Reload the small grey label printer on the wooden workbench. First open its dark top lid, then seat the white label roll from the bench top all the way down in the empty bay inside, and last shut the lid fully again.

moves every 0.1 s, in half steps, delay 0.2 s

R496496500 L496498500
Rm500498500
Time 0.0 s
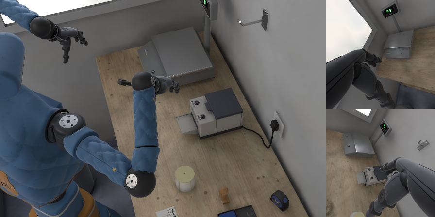C550 R479792501500600500550500587096t517487622i529606624m506607625r482607621e464779411 L394789569500600500450500413096t517513622i529394623m506393625r482393621e315739590

Rm500481499r501490501
Rm500456486r504458495
Ri500499500m500445464r505437468
R496498498m500460458r503450449
Rm500483470r501478455
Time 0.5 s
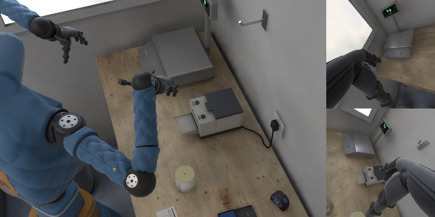C550 R479792501500600500550500587079t517487622i529605624m506561609r486562613e464779411 L394789569500600500450500413096t517513622i529394623m506393625r482393621e315739590

hold
Rm500498493r500500492
Ri500499501m500499495
R500506504500498498500t500506502i499489502m500500497
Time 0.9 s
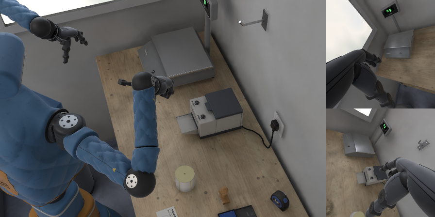C550 R479792501500600500550500587071t517487622i529605624m506544578r487540568e464779411 L394789569500600500450500413096t517513622i529394623m506393625r482393621e315739590

R507522513501494494500t500511502i498484502
R514544523499490490500t500512501i499487500
R523564532500486484500t500512500i499493499
R528578539500482482500t500508500
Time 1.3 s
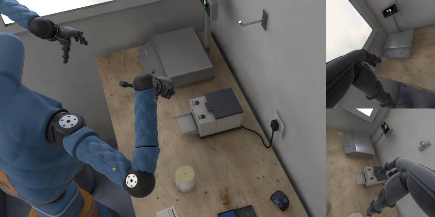C550 R481797504504600500546499589053t517497624i527590625m506544575r487540567e464779411 L394789569500600500450500413096t517513622i529394623m506393625r482393621e315739590

R530582543500482480500
R533580548500482480500t500504500i500496500m500500499
R535580550500480480500t500501500i500500501m500500499
R537578552500480478500m500499500
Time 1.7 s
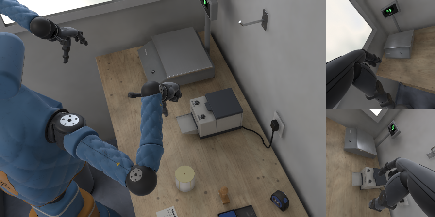C550 R490817515519598500532493595042t517506624i527586625m506544575r487540567e466779414 L394789569500600500450500413096t517513622i529394623m506393625r482393621e315739590

R539576554500480478500i500501500m500500501
R543572557498480480500
R545570557500482480500
R544566561500482480500
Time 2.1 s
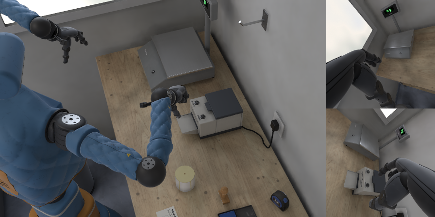C550 R498832526531595503518491598043t517506624i527587625m506544575r487540567e473783423 L394789569500600500450500413096t517513622i529394623m506393625r482393621e315739590

R546564561500480480500
R550562563500480480500
R550558565500482480500
R550554563500482480500
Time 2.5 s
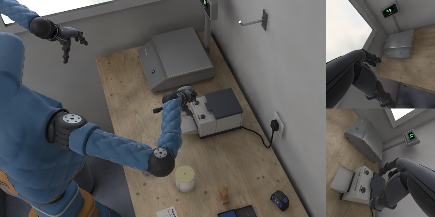C550 R511849541545589509500490600043t517506624i527587625m506544575r487540567e479791436 L394789569500600500450500413096t517513622i529394623m506393625r482393621e315739590

R548550561500484480500e515532568
R539538550500486484500
R526522537501490488500
R514512520501494494500
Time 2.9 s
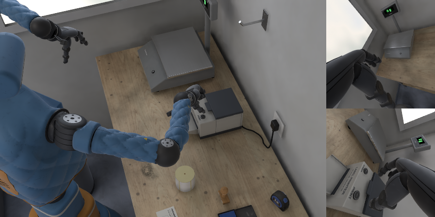C550 R520858552553584513489492599043t517506624i527587625m506544575r487540567e482798450 L394789569500600500450500413096t517513622i529394623m506393625r482393621e315739590

hold
R500496502
hold
Rt500498500
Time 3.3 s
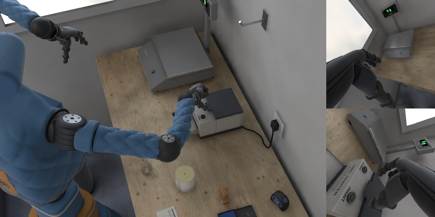C550 R522860555555582515486492599043t517506624i527587625m506544575r487540567e483799453 L394789569500600500450500413096t517513622i529394623m506393625r482393621e315739590

R498504500t500499500i500498500m500500499
R500518502t500504500i500494500m500500498r500500499
R504530502t500501500i500499500m500500499r500501500
R506536503t500502500i500496500r500501500
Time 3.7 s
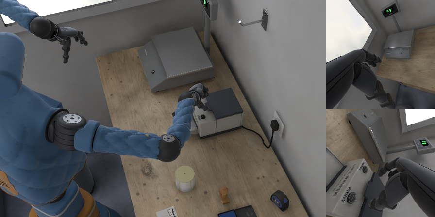C550 R523864556555582515486492599040t517507624i527583625m506544574r487540566e483800454 L394789569500600500450500413096t517513622i529394623m506393625r482393621e315739590

R508532503t500507500i499492500m500500498r500500498
R508520505t500502500i500498500m500500501r500499500
R506508503t500502500
hold
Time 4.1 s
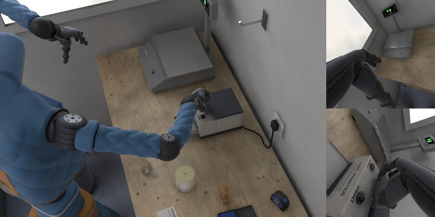C550 R525870557555582515486492599034t517511624i526578625m506544573r487540565e483803457 L394789569500600500450500413096t517513622i529394623m506393625r482393621e315739590

Rt500501500
Ri499496500
Rt500503500i499495500
Rt500504500
Ri499496500
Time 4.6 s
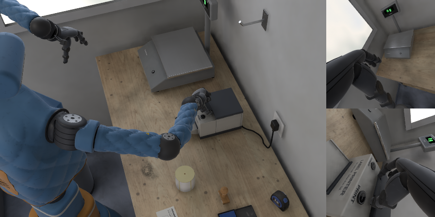C550 R525870557555582515486492599034t516511624i526579625m506544575r487540566e482803458 L394789569500600500450500413096t517513622i529394623m506393625r482393621e315739590

Rt501500500i500498500
Rt501506499i500493499m500500498r500501499
Rt501512498i499487497m500500497r500500497
Rt501515498i499485497m500500497
Rm500500497r500500497
Rt501517498i498484497m500500497r500500497
